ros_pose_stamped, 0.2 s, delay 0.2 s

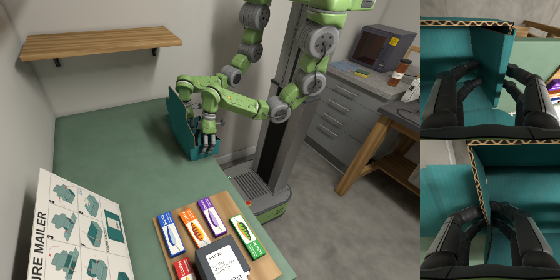R 496 -86 839, 0 -1 -100, -3 100 -1, 0, tips 18 -7 145, 18 5 144, -18 5 145, -18 -7 145. L 493 115 867, 23 16 -96, -2 99 16, 34, tips 18 24 147, 18 -26 147, -18 -22 146, -18 23 146. Base. Camera 831 804 1550, -37 -68 -64, -89 44 4
right_pose: {position: {x: 0.4956, y: -0.0856, z: 0.8392}, orientation: {x: 0.014, y: -1.000, z: 0.007, w: 0.000}}
right_gripper: {position: 0.0000}
right_thumb: {thumb_x: 0.0178, thumb_y: -0.0073, thumb_z: 0.1455}
right_index: {index_x: 0.0184, index_y: 0.0050, index_z: 0.1442}
right_middle: {middle_x: -0.0184, middle_y: 0.0054, middle_z: 0.1448}
right_ring: {ring_x: -0.0184, ring_y: -0.0071, ring_z: 0.1453}
left_pose: {position: {x: 0.4928, y: 0.1150, z: 0.8670}, orientation: {x: -0.003, y: 0.990, z: 0.079, w: 0.114}}
left_gripper: {position: 0.0342}
left_thumb: {thumb_x: 0.0182, thumb_y: 0.0240, thumb_z: 0.1465}
left_index: {index_x: 0.0184, index_y: -0.0263, index_z: 0.1467}
left_middle: {middle_x: -0.0184, middle_y: -0.0225, middle_z: 0.1464}
left_ring: {ring_x: -0.0184, ring_y: 0.0231, ring_z: 0.1464}
base: {forward: 0.0000, left: 0.0000, turn_left: 0.000}

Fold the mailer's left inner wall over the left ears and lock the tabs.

right_pose: {position: {x: 0.4951, y: -0.0858, z: 0.8355}, orientation: {x: 0.014, y: -1.000, z: 0.006, w: 0.007}}
right_gripper: {position: 0.0004}
right_thumb: {thumb_x: 0.0189, thumb_y: 0.0183, thumb_z: 0.1301}
right_index: {index_x: 0.0184, index_y: -0.0276, index_z: 0.1223}
right_middle: {middle_x: -0.0184, middle_y: -0.0284, middle_z: 0.1221}
right_ring: {ring_x: -0.0184, ring_y: 0.0281, ring_z: 0.1211}
left_pose: {position: {x: 0.4933, y: 0.1152, z: 0.8641}, orientation: {x: -0.002, y: 0.990, z: 0.088, w: 0.109}}
left_gripper: {position: 0.0275}
left_thumb: {thumb_x: 0.0182, thumb_y: 0.0156, thumb_z: 0.1465}
left_index: {index_x: 0.0184, index_y: -0.0273, index_z: 0.1467}
left_middle: {middle_x: -0.0184, middle_y: -0.0218, middle_z: 0.1467}
left_ring: {ring_x: -0.0184, ring_y: 0.0219, ring_z: 0.1466}
